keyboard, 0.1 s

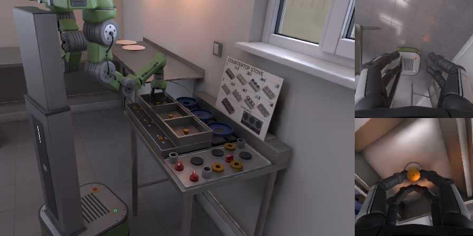R -82 663 1597, 0 100 0, -100 0 1, 19, tips 18 -17 146, 18 17 146, -18 5 145, -18 -5 145. L -753 608 1735, 0 100 0, 69 0 73, 60, tips 18 38 147, 18 -38 146, -18 -38 146, -18 38 146. Base. Camera 728, 2 43 90, 100 -5 0

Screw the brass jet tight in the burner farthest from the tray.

R> d1 e4 x15
